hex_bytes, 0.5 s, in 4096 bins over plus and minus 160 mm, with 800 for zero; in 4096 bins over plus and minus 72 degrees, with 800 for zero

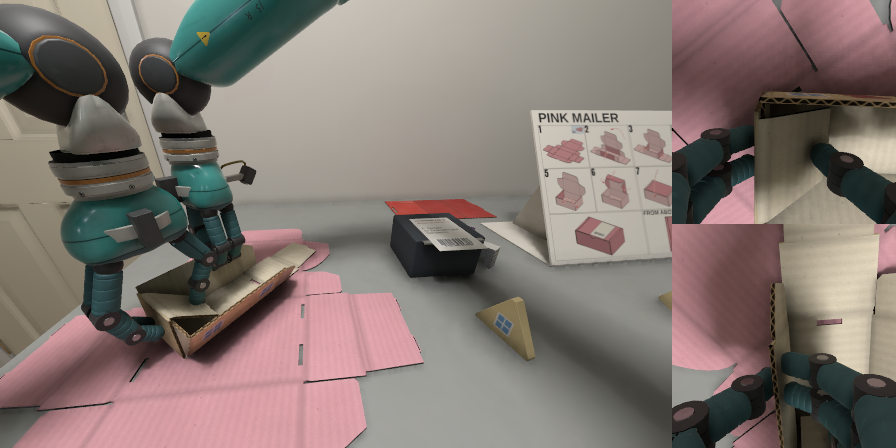R -182 195 294, -1 100 1, 83 1 -55, 0, tips 0 -9 144, 12 5 144, -12 6 144. L -194 204 199, 2 100 2, 53 -3 85, 35, tips 0 27 145, 12 -25 147, -12 -25 147. Base. Head -45 25. Camera 1049, 0 42 91, 100 0 0

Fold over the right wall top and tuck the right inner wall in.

800800800800800800FFF8008008008008008008008008008057C58C4837800805EC98007BD7EA8008477EB8008477EC800800800800800
